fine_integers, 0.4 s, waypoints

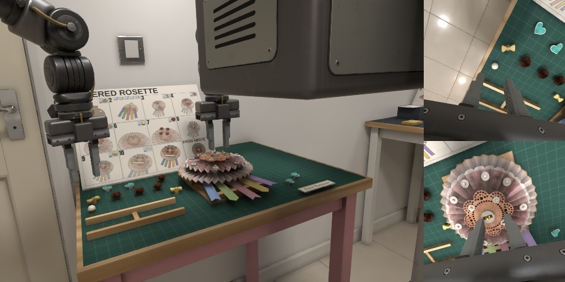R 477 -14 103, 1 0 -100, -6 -100 0, 33. L 450 324 94, 0 0 -100, 28 -96 0, 34. Base. Camera -167 301 279, 89 -41 -22, -43 -90 -5
47667,-1436,10333,31390,-1009,122,3268,44992,32401,9436,-31076,-4478,-37,3394,0,0,0

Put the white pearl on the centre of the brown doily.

43957,-10347,11452,29382,-11100,-38,3768,44992,32329,5432,-31058,-4614,-33,3394,7,1,0
